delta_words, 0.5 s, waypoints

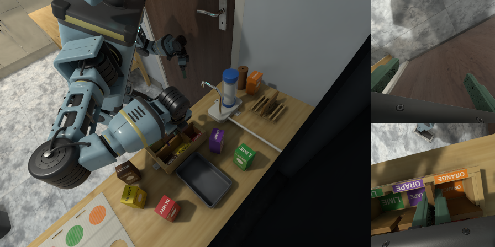R -122 564 371, -16 97 16, 72 0 69, 7. L -125 768 1001, 0 100 0, -3 0 100, 110. Base. Camera 1399, -12 81 58, 99 15 0

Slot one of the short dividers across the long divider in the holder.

R left 1 down 9 tipaway 0 open 17 B500500500
